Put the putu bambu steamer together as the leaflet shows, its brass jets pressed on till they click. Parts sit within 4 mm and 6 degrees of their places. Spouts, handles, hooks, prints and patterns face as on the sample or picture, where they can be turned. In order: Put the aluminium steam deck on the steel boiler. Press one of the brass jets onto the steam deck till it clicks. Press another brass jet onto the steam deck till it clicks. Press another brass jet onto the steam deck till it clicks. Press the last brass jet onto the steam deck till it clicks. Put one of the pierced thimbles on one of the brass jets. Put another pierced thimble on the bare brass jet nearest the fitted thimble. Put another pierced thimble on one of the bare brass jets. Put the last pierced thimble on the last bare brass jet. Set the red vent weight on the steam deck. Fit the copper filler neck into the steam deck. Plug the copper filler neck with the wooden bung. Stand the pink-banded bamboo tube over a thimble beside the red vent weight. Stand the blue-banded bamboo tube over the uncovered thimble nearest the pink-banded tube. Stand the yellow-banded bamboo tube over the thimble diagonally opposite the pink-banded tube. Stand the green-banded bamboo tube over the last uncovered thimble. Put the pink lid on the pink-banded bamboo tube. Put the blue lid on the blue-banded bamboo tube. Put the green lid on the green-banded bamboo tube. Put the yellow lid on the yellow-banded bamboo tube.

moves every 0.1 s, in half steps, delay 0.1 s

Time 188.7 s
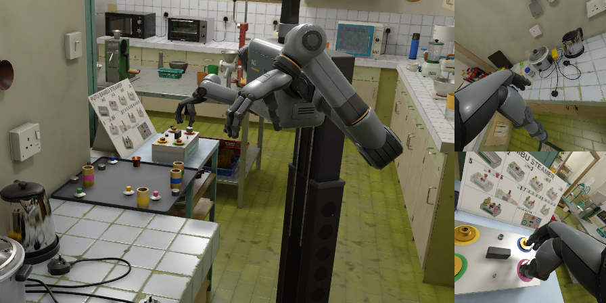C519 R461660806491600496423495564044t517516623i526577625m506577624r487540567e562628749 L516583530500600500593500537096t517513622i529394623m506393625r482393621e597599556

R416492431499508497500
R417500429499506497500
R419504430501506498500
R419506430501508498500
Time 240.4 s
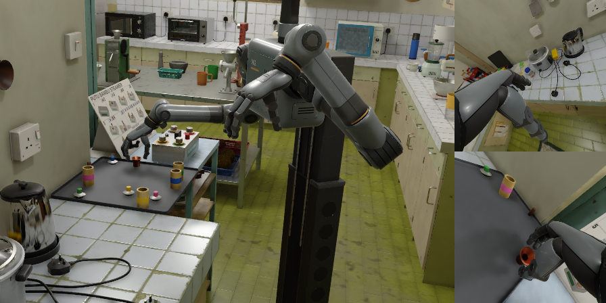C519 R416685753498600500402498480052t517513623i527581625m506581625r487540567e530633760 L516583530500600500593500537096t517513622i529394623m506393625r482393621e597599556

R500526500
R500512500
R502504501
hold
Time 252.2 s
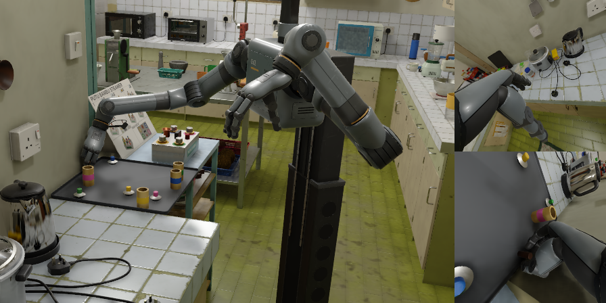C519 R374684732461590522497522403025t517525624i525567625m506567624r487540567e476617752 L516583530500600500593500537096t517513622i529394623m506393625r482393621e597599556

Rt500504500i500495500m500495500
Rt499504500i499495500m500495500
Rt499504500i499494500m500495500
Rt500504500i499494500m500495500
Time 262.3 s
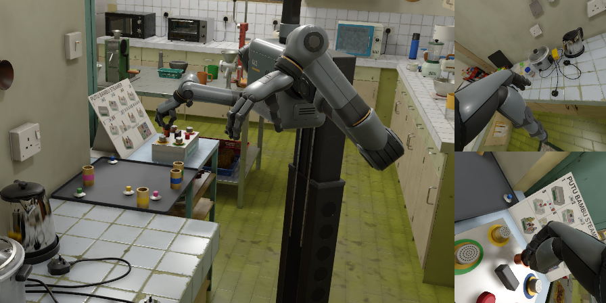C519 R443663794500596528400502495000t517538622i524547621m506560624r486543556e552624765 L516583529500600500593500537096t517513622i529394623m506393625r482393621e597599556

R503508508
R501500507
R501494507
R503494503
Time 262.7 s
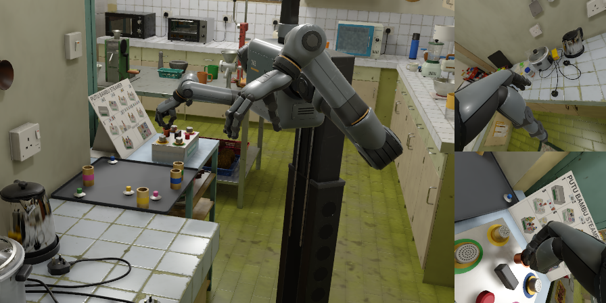C519 R443662795502596526400503495000t517538622i524547621m506560625r486543556e552623765 L516583530500600500593500537096t517513622i529394623m506393625r482393621e597599556

R502496501i499491496m500480491
hold
hold
Rt503522491i499493497m500484493
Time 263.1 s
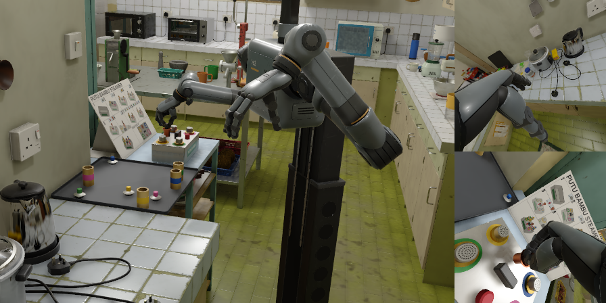C519 R443662795502596526400503496000t517538622i524547622m506560625r486543556e552623766 L516583530500600500593500537096t517513622i529394623m506393625r482393621e597599556

Rt501508498i500498499m500494498
Rt500499500i500501500m500501500
Ri500502500m500501500
Rt500499499i500503500m500502499
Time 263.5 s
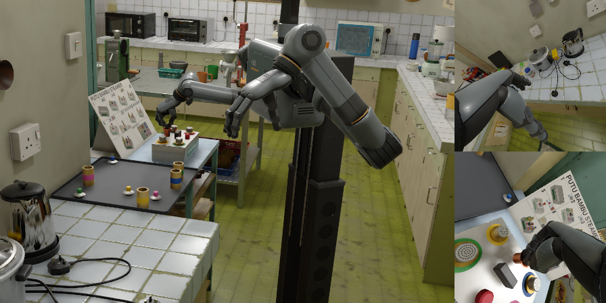C519 R443662795502596526400503496002t517536623i524548622m506562626r486543556e552623766 L516583530500600500593500537096t517513622i529394623m506393625r482393621e597599556

R500500500t500499499i500503500m500502499
Rt500495500i501509501m500505499r500499502
Rt500487501i502517502m500510499r500499505
Rt500483502i502523503m500513500r500498506
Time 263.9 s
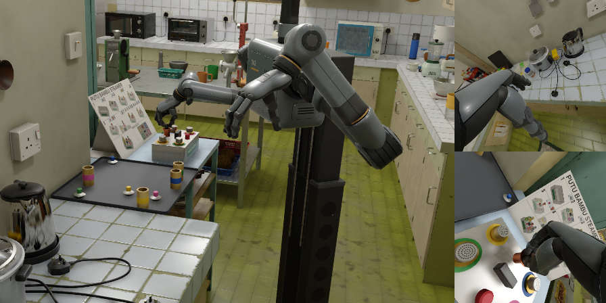C519 R443662795502596526400503496010t517533622i524554622m506566625r487542557e552623766 L516583530500600500593500537096t517513622i529394623m506393625r482393621e597599556

Rt500481501i502524502m500516500r500498506
Rt500486501i502517501m500511500r500499505
Ri501510500r500500504
hold
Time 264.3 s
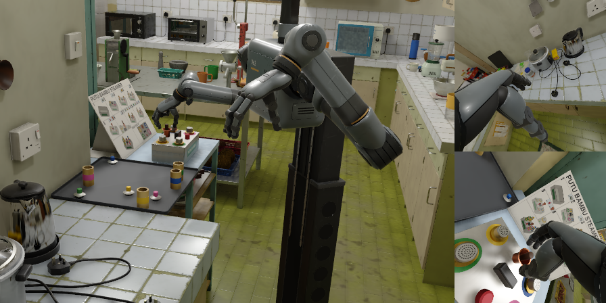C519 R443662795502596526400503496052t517513624i527580625m506582625r487540565e552623766 L516583530500600500593500537096t517513622i529394623m506393625r482393621e597599556

hold
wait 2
R499498497
R489494484
R477488468498498499500
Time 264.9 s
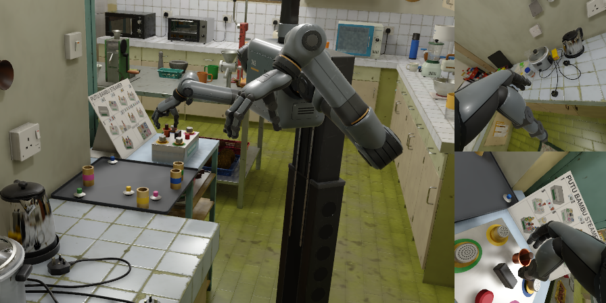C519 R443661795502596526400503496055t517511624i527582625m506583625r487540566e552623766 L516583530500600500593500537096t517513622i529394623m506393625r482393621e597599556

R459490443496496500500
R445494424494494499500
R439498413492494499500
R438500410492494499500
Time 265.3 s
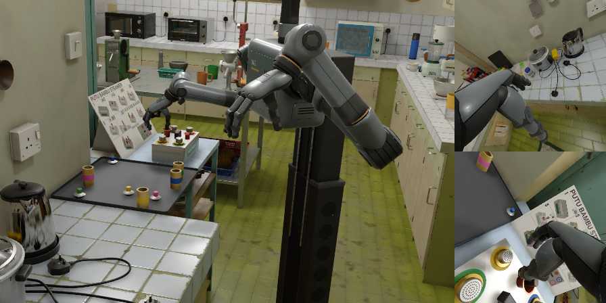C519 R433660781502597523400504492055t517511624i527582625m506583625r487540566e546626766 L516583530500600500593500537096t517513622i529394623m506393625r482393621e597599556

R437504410491494501500
R437504410493492501500
R437506410493492501500
R437506410491494501500
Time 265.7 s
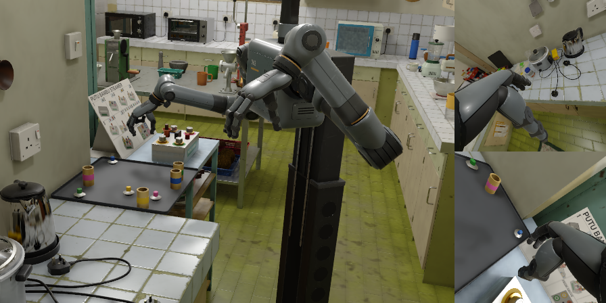C519 R420660761501598517401503487055t517511624i527582625m506583625r487540566e532630764 L516583530500600500593500537096t517513622i529394623m506393625r482393621e597599556

R438508410491494501500
R438508410493494501500
R438510410493494501500
R439512409491492501500
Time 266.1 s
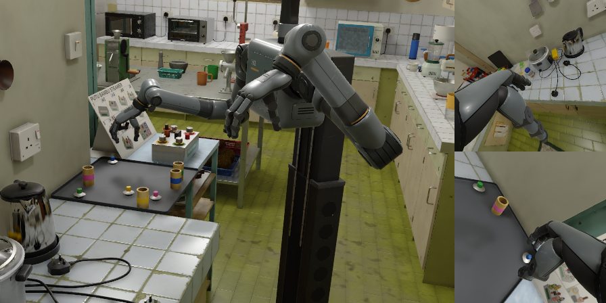C519 R406662741500599511402502482055t517511624i527582625m506583625r487540566e517634758 L516583530500600500593500537096t517513622i529394623m506393625r482393621e597599556

R438512410491494501500
R438512410492494503500
R438514410492494503500
R439516413492494503500
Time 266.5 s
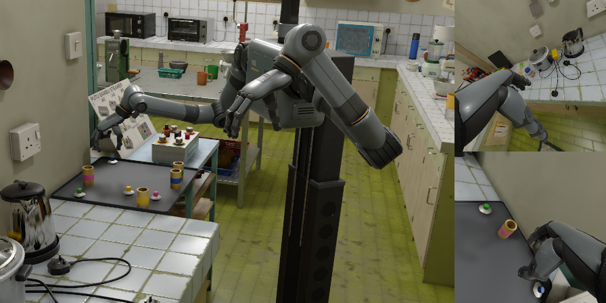C519 R393665720500600505403501477055t517511624i527582625m506583625r487540566e502635749 L516583530500600500593500537096t517513622i529394623m506393625r482393621e597599556

R445516420493494501500
R453516432493494501500
R468516453
R481514472497498503500
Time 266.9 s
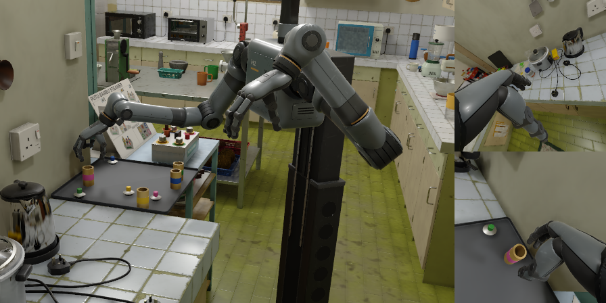C519 R381669704499600500404499473055t517511624i527582625m506583625r487540566e490634739 L516583530500600500593500537096t517513622i529394623m506393625r482393621e597599556

R490510487
R496506494
R499502497
hold
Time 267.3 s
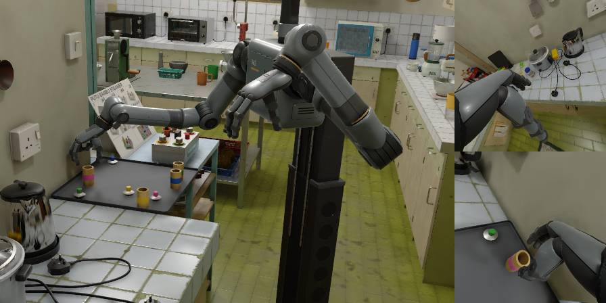C519 R379671701498600499404498473055t517511624i527582625m506583625r487540566e488634736 L516583530500600500593500537096t517513622i529394623m506393625r482393621e597599556

hold
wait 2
R510492513t500508500i500495500m500495500
R520482528
R533476549i500495500m500495500
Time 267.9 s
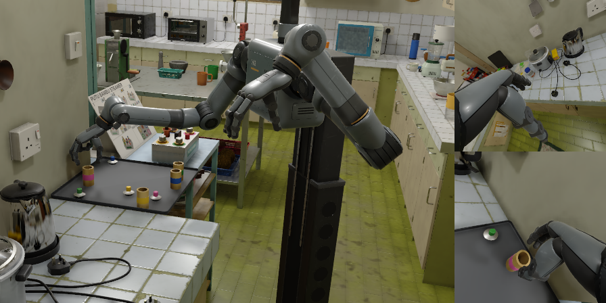C519 R380670702498600499404498473054t517512624i527582625m506582625r487540566e488634737 L516583530500600500593500537096t517513622i529394623m506393625r482393621e597599556

R546476570t500505500i500495500m500495500
R555476580t500504500i500495500m500495500
R556478583t500504500i500495500m500495500
R557480585t500504500i500495500m500495500
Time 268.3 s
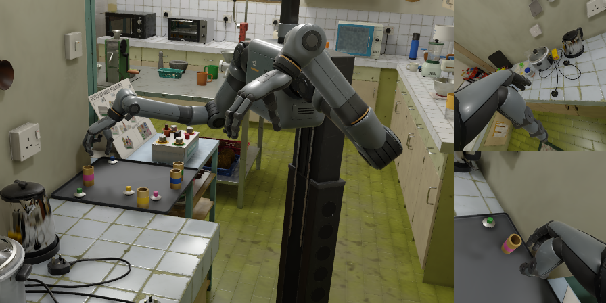C519 R389665715498600499404497473039t517520624i526575625m506575625r487540566e498635746 L516583530500600500593500537096t517513622i529394623m506393625r482393621e597599556

R558482584t500505500i500495500m500495500e559496541
R558482584t500505500i500495500m500495500
R558484584t500505500i500495500m500495500
R557484585t500505500i500495500m500495500
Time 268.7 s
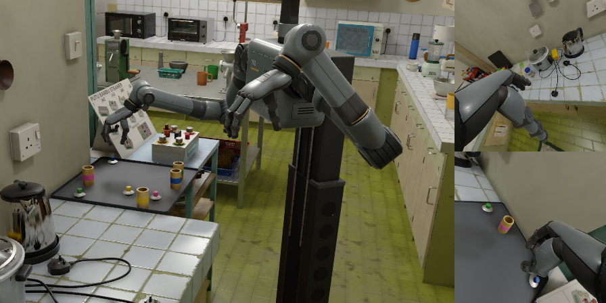C519 R402661734497600499404497472028t517525624i526569625m506569625r487540566e511634756 L516583530500600500593500537096t517513622i529394623m506393625r482393621e597599556

R557484585t500506500i500495500m500495500
R557486585t500506500i500495500m500495500
R558488584t500506500i500495500m500495500
R557488585t500506500i500495500m500495500
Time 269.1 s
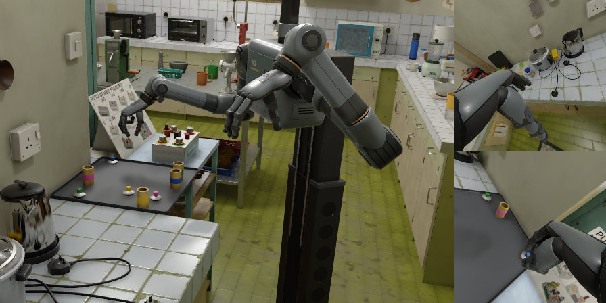C519 R414657752497600500404497472015t517531624i525563625m506563625r487540566e525631764 L516583530500600500593500537096t517513622i529394623m506393625r482393621e597599556

R558488584t500506500i499495500m500495500
R558488584t500506500i499495500m500494500e547482512
R557490585t500506500i499494500m500494500e542484509
R557492585i499494500m500494500
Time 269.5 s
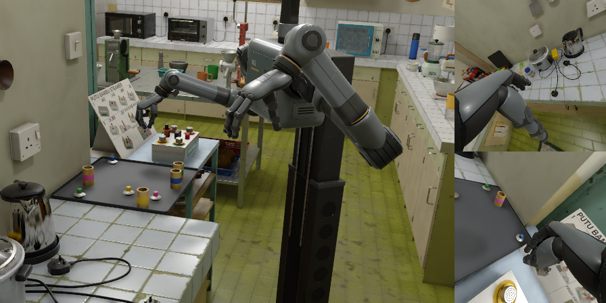C519 R427655771497600500404497472002t517538624i524557625m506557625r487540566e536626768 L516583530500600500593500537096t517513622i529394623m506393625r482393621e597599556

R558494584t500506498i500497499m500497499
R550498572t501511496i499494498m500495498r500500498
R540502559t501509497r500500497
R528502542t501509497i499494498m500496498
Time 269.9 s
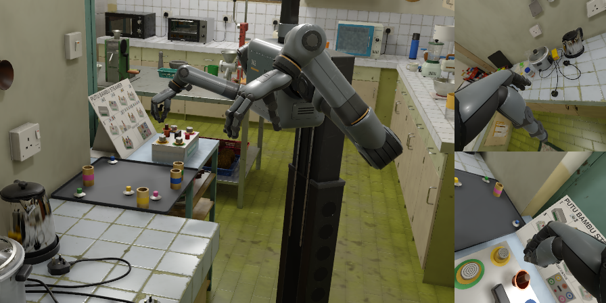C519 R439653789497600500404497472000t516543624i524553625m506552624r487540566e545623770 L516583530500600500593500537096t517513622i529394623m506393625r482393621e597599556

R518504525t501503499i500497499m500499500r500500497
R508506512t501502499r500500497
R504506506r500501498
R501504503t501503499r500501500
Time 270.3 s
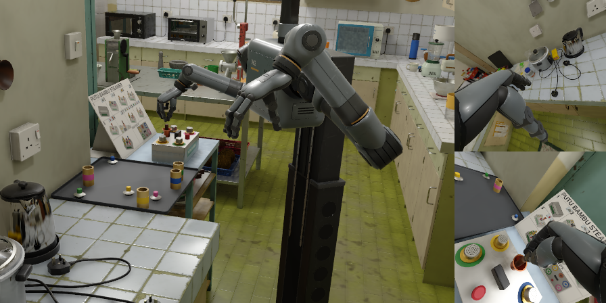C519 R443654795498600500404498472000t516542624i524553625m506552625r487541562e547621770 L516583530500600500593500537096t517513622i529394623m506393625r482393621e597599556

Rt501504499m500499499r500500501
R500500500
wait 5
Ri500498499
hold
hold
hold
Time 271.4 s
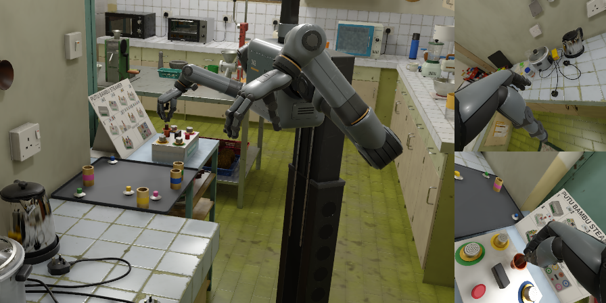C519 R443655796498600500404498472000t517542624i524553625m506551624r487541562e547621770 L516583530500600500593500537096t517513622i529394623m506393625r482393621e597599556

hold
Rr500500499
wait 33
R500504500
R502508501500498500500
R502512501
R502512501
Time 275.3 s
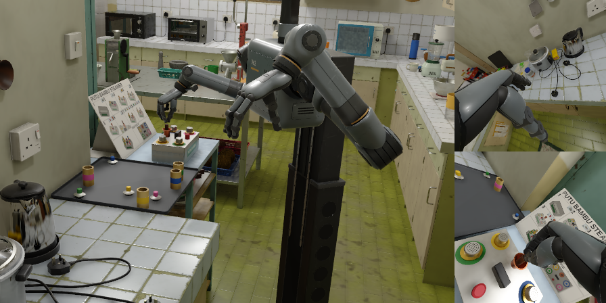C519 R443656796498600500404498472000t517542624i524553625m506551624r487541561e547622770 L516583530500600500593500537096t517513622i529394623m506393625r482393621e597599556

R500512500
R500512500
R502512501
R503514503499500497500t501513495i499493497m500495498
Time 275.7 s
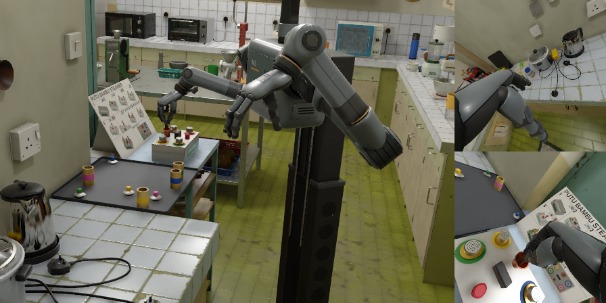C519 R443658796497600500404498472000t517542624i524553625m506551623r487541561e547622769 L516583530500600500593500537096t517513622i529394623m506393625r482393621e597599556

R505518504499500497500t504526488i499486494m500490495
R503524503t505534482i498481492m500486492r500501498
R503528503t506534482r500500497
R503532503t505529486i499484493m500490495r500500497
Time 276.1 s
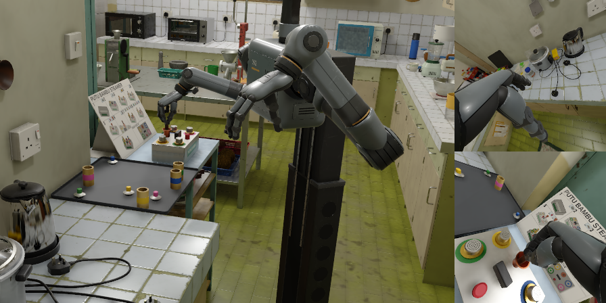C519 R443658796497600500404497472000t516544623i524553625m506548622r487541560e547622769 L516583529500600500593500537096t517513622i529394623m506393625r482393621e597599556

R500536504t504525488i499485493m500492495r500501498
R498540504t504525488m500491495
R498542504t505527487i499484492
Ri499483492m500491495
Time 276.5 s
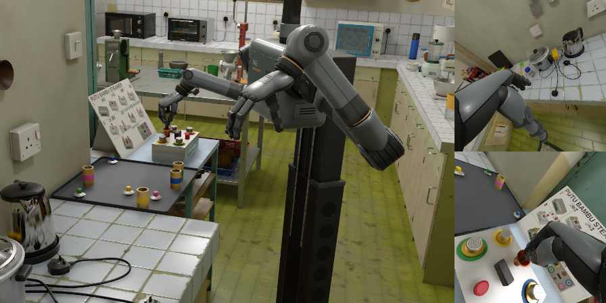C519 R444659796497600501404497472000t516545623i524554625m506548622r487542558e547622769 L517583529500600500593500537096t517513622i529394623m506393625r482393621e597599556

R493506506498500499500t505528486m500490495
R494506504499500497500t505529485i499482492
Rt505530484i498481492m500489494
Rt505527487i499484493m500490495
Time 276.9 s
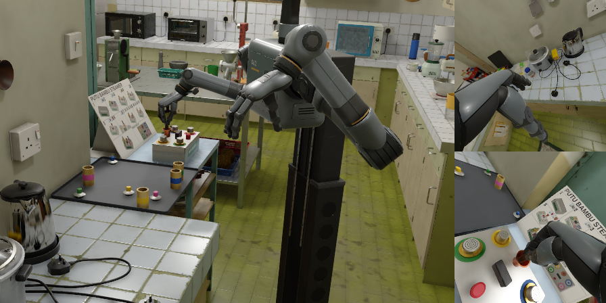C519 R444659796498600501404498472000t516546623i524554625m506549623r487542558e547622769 L516583530500600500593500537096t517513622i529394623m506393625r482393621e597599556

Rt504522490i499486494m500492496
Rt503517493i499489495m500495497r500500501
R497508501498500499500t502512496i499492497m500497499
R499500502t501507498i500494498m500499500r500499502 L494500504
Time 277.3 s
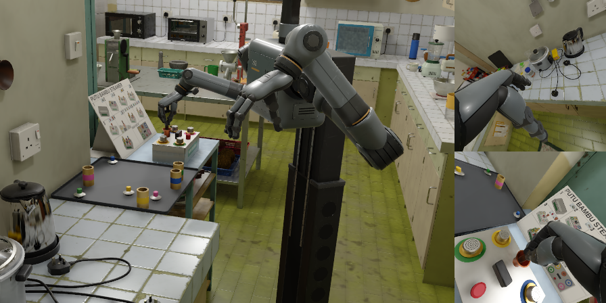C519 R444659796498600501404498472000t516545623i524553625m506549623r487542558e547622769 L516583529500600500593500537096t517513622i529394623m506393625r482393621e597599556

R499490502t501506498i500495498m500500501r500499503
R498480499t500499500i500497499m500502501r500499504
R501474498r500499504
R502472501t500501499m500500499r500499504
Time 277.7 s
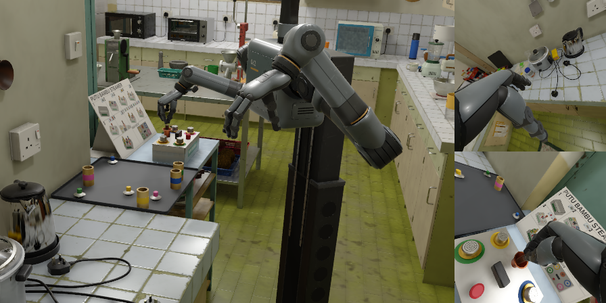C519 R443656796498600500404498471000t517543624i524554625m506550624r487541562e547622770 L515583530500600500593500537096t517513622i529394623m506393625r482393621e597599556

R502472501t501504499i500496499m500499500
R500478500t501506497i500495498m500498499
R497484501t501508497i499494498m500497499r500500499
R497490501t501506498m500498499
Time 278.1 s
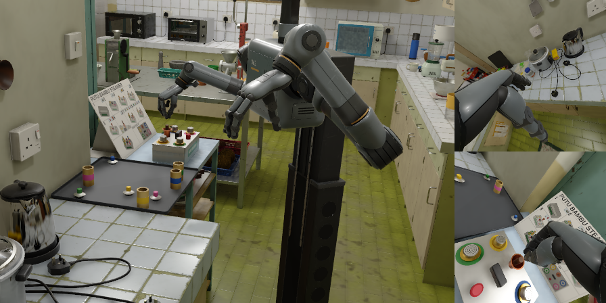C519 R444651796498600500404498472000t517543623i524553625m506550624r487540565e547620771 L515583530500600500593500537096t517513622i529394623m506393625r482393621e597599556

Ri500495498r500500497
Rt500503499i500497499m500501500r500500497
Rt500502499i500498499r500501498
Rr500501500
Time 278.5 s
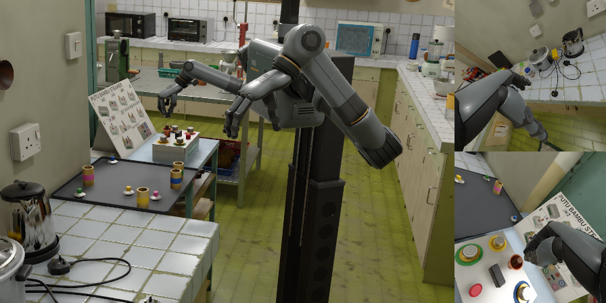C519 R444650796498600500404498472000t517543623i524553625m506550624r487540562e547620772 L515583530500600500593500537096t517513622i529394623m506393625r482393621e597599556

Rr500500501
Rt500503498
R498500495t500502499i500498500m500501501
R486496481t500491501i501508501m500511502r500500501 L503500499
R475492463t500476502i502519502m500520502r500500503
R461496444t500472501i503528500m500530501r500500504
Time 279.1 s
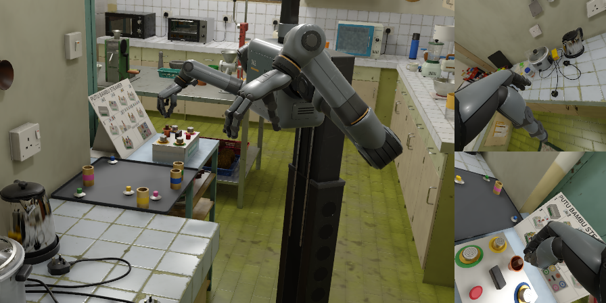C519 R443650795498600500404498472000t516541623i524554625m506553624r487541563e546620771 L516583530500600500593500537096t517513622i529394623m506393625r482393621e597599556

R451504427t500475499i502520499
R442508416i501514498m500514499
R442512416t500494499i501505499
R441514414500500500500
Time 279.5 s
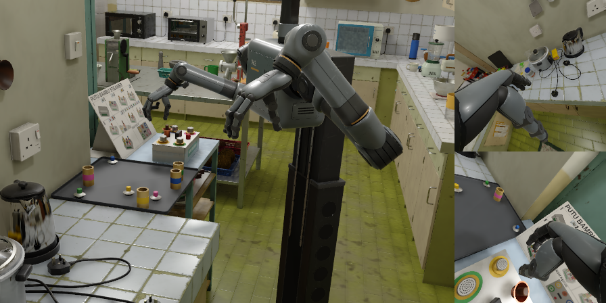C519 R433650780498600500404498472052t517512624i527580625m506581625r487540566e541623771 L516583530500600500593500537096t517513622i529394623m506393625r482393621e597599556

R443516415
R443516415 L499500502
R442516416
R441518416
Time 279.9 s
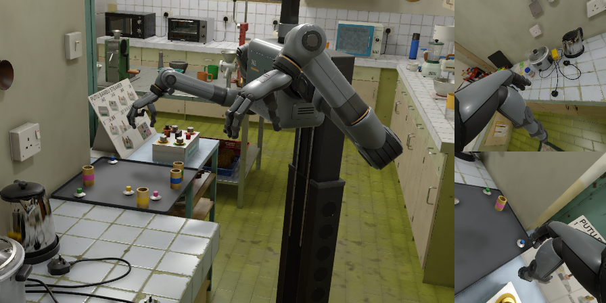C519 R420653761499600500404499472056t516511623i527582625m506583625r487541566e530627769 L516583530500600500593500537096t517513622i529394623m506393625r482393621e597599556

R443518415
R443518415
R442520416
R443520415
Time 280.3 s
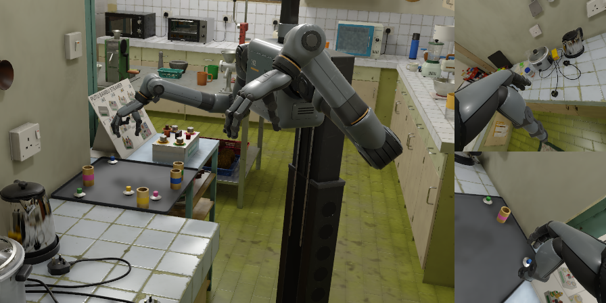C519 R407657742499600500404499472056t516511623i527582625m506583625r487541566e517630763 L515583530500600500593500537096t517513622i529394623m506393625r482393621e597599556

R443522415
R444522417
R443524415
R442524416
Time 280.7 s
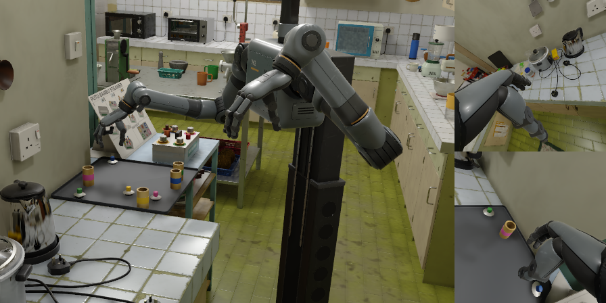C519 R395662724499600499404499472056t516511623i527582625m506583625r487541566e503633754 L516583530500600500593500537096t517513622i529394623m506393625r482393621e597599556

R447524421
R453524432499502502500
R463522445
R477518466
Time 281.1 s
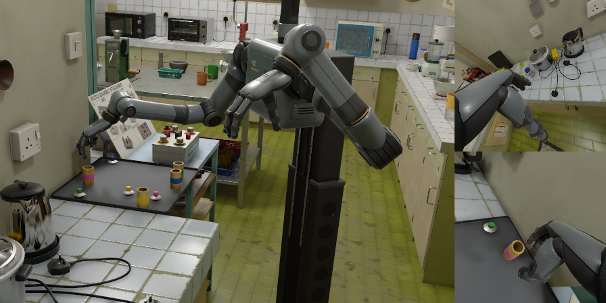C519 R383667706499600499404499472056t516511623i527582625m506583625r487541566e491633743 L515583530500600500593500537096t517513622i529394623m506393625r482393621e597599556

R489514480
R495510491
R497506497
hold
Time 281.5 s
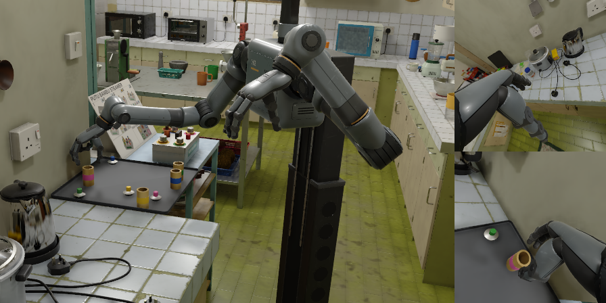C519 R380671701499600499404498473056t516511623i527582625m506583625r487541566e487633738 L516583530500600500593500537096t517513622i529394623m506393625r482393621e597599556

hold
R500500500
hold
R501500498
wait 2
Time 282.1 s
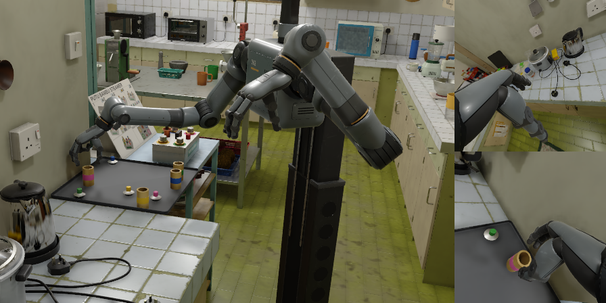C519 R379671700498600499404498473056t516511623i527582625m506583625r487541566e487633738 L516583530500600500593500537096t517513622i529394623m506393625r482393621e597599556

R500516500t500503500i500499500m500499500 L501500498
R500534500t500507500i500495500m500495500
R500538500
R500532500t500505500i500495500m500495500
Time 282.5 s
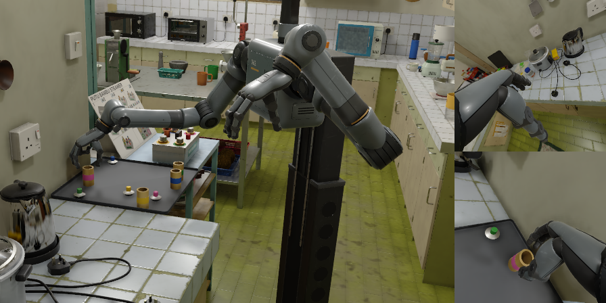C519 R379675700498600499404498473052t516513623i527581625m506582625r487541566e488633738 L516583530500600500593500537096t517513622i529394623m506393625r482393621e597599556

R500520500t500504500i500495500m500495500
Ri500495500m500495500
Rt500503500i499495500m500495500 L499500502
R502498501t500503500i499494500m500495500
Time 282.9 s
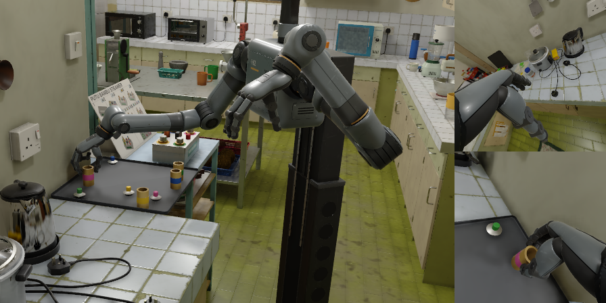C519 R379679700498600499404498473040t517519623i526575625m506575625r487541566e488634737 L516583530500600500593500537096t517513622i529394623m506393625r482393621e597599556

Rt500504500i499494500m500495500
Rt500499500i499494500m500500499
Rt500503499i500498499m500498499
R499498502t501511498i500496498m500495498r500500498
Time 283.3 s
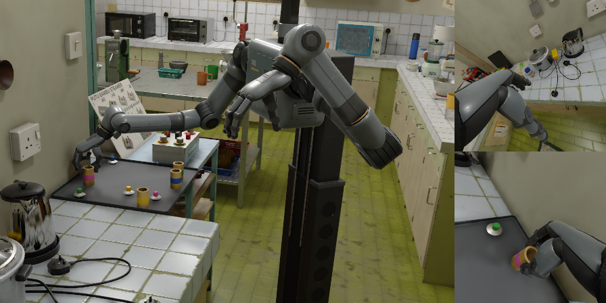C519 R380679700498600499404498473035t516519624i526569625m506572625r487541566e488634737 L515583530500600500593500537096t517513622i529394623m506393625r482393621e597599556

R502482505t502519497i500494498m500492498r500500497
R508464512501502498500t501514498i500495499m500494499
R525452533501508498500i500494499r500500497
R542450553500514500500m500493498r500500497
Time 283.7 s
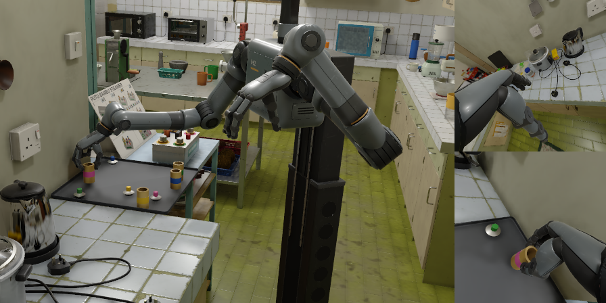C519 R380675701499600499404499473033t517521623i526569624m506571624r487541564e489634738 L515583530500600500593500537096t517513622i529394623m506393625r482393621e597599556

R554452567500516500500t501513497i499492498m500492497
R560456574500518500500t501515497m500491497r500500497
R561462576500520500500t502517496i499491498m500491497
R561468576501520498500r500501497
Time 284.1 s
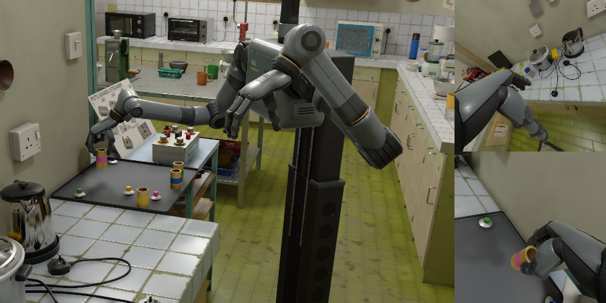C519 R391665715498600499401498485033t517521623i526569624m506571624r487541561e499635747 L515583530500600500593500537096t517513622i529394623m506393625r482393621e597599556

R562470579501518498500
R564470580501518498500r500501498 L503500499
R566472580501520498500
R564476580500520500500
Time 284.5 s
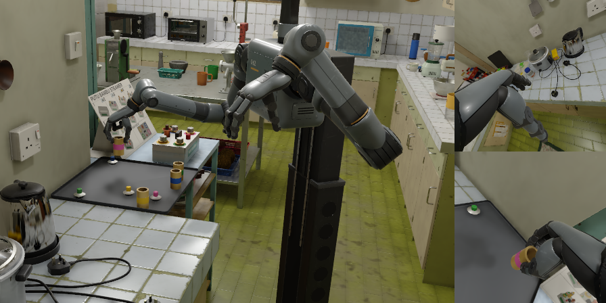C519 R404658732498600500400498499032t517521623i526569624m506571624r487542558e513636754 L515583530500600500593500537096t517513622i529394623m506393625r482393621e597599556

R564478580500520500500t501517496r500501499
R564478580501520498500
R566478580501520498500
R566480580501520498500 L497500501
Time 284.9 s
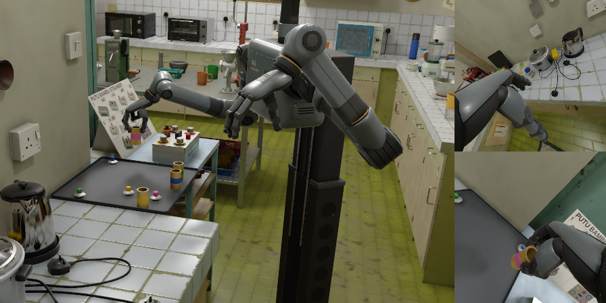C519 R418653750498600500401498514032t517521623i526569624m506571624r486543557e528635758 L516583530500600500593500537096t517513622i529394623m506393625r482393621e597599556

R566482580500520500500
R566484580500520500500
R566486580501520498500
R566486580501522498500
